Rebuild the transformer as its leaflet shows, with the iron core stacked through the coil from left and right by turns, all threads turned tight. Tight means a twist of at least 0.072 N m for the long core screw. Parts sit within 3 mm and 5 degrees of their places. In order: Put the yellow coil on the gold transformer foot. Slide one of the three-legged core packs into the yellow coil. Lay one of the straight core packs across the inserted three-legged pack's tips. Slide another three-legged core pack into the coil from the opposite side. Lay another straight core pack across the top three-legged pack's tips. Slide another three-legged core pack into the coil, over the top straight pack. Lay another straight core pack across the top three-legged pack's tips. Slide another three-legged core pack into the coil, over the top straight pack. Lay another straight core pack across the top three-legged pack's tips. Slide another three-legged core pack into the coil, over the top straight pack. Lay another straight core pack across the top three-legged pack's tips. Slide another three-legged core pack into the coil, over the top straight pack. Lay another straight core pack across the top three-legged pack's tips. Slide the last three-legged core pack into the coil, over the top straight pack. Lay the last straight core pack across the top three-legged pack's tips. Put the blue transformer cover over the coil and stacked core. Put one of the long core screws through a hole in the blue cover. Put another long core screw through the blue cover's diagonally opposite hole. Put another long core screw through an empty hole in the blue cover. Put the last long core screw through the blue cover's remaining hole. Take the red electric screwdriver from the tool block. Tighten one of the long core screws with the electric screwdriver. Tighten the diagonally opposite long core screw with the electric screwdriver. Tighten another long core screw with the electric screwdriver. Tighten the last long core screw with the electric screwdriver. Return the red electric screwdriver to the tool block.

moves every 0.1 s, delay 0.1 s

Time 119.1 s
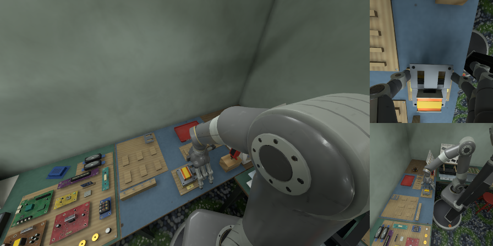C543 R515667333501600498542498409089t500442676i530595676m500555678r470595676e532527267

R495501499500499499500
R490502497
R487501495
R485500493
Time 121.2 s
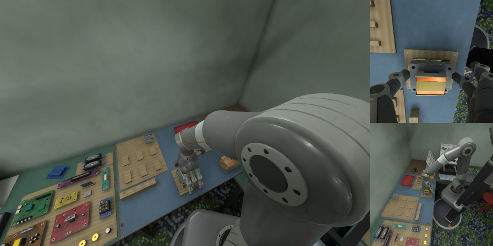C543 R501669327503600497543496410103t500436677i530600674m500562679r470600674e528528267

Rt500496499i500516489m500503500r500516489
Rt500501499i500514490r500514490
Rt500501499i500510492r500510492
Ri500506495r500506495
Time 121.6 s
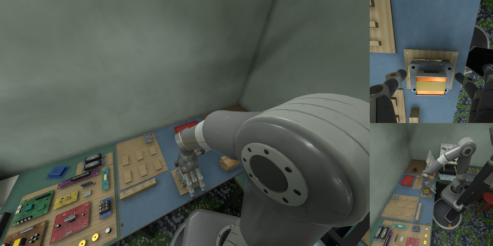C543 R501669327503600497543496410113t500430676i530621660m500567678r470621660e528528267

hold
R500496500
R500489500t500507501i500498502m500489501r500498502
R503478505t500503500i500501500m500497500r500501500
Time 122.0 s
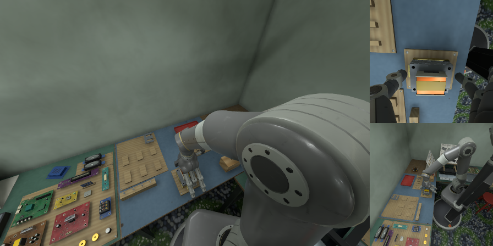C543 R502667327503600497543496410112t500431676i530624657m500567678r470624657e529527266

R507467514t500507500i500499501m500490500r500499501
R514471526t500517500i500496503m500476499r500496503
R522486539t500499500i500500499m500498500r500500499
R526500548500500500500t500496500i500505496m500510500r500505496
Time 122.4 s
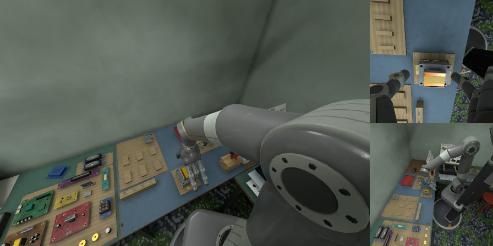C543 R506656336502600498543497410082t500443676i530619662m500548679r470619662e532527266

R527508551i500509492r500509492e479510534
R527511549i500505496r500505496
R528512548i500503497r500503497
R531512548
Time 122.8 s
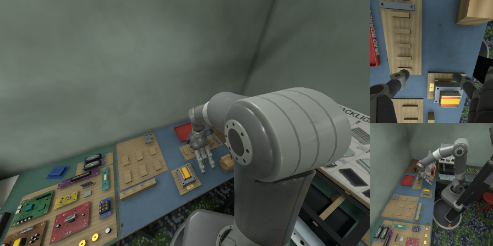C543 R518659358502600497543496410102t500436676i530624657m500562679r470624657e524533283

R533512546
R535512543
R537512542
R539512540502500501500
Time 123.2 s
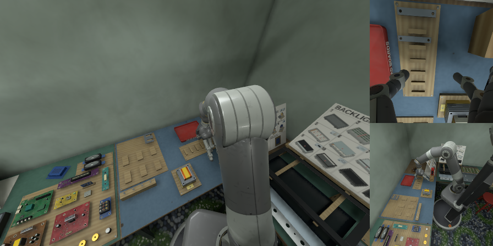C543 R534664378502600496543496410103t500436676i530625656m500562679r470625656e524542300

R541512537
R539510531
R533508525501500500500
R525506518
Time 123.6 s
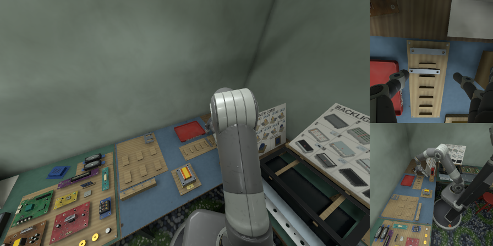C543 R551669393501600497543497410103t500436676i530625656m500562679r470625656e530551314

R516504511
R508502506
hold
hold
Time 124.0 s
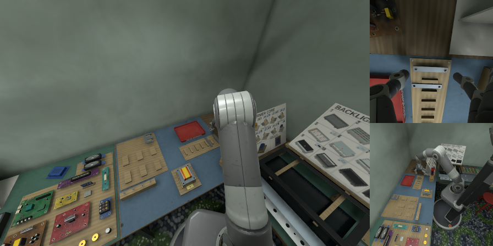C543 R557671398501600497543497410103t500436676i530625656m500562679r470625656e532553317

hold
hold
R501508500
R502516500
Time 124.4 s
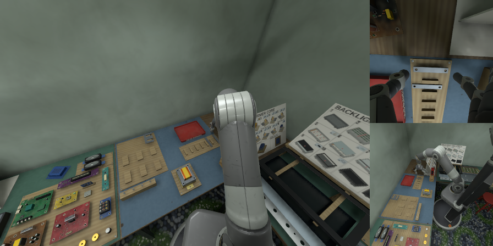C543 R557671398501600498543498410103t500436676i530625656m500562679r470625656e532554317

R501517500
R500514499
R500508499
hold
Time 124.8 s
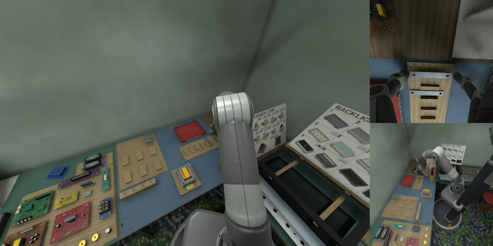C543 R558678397501600498543497410103t500436676i530625656m500562679r470625656e532556319

Rt500499500
hold
Rt500505500m500497500
Rt500511500m500489500
Rt500502500m500501500
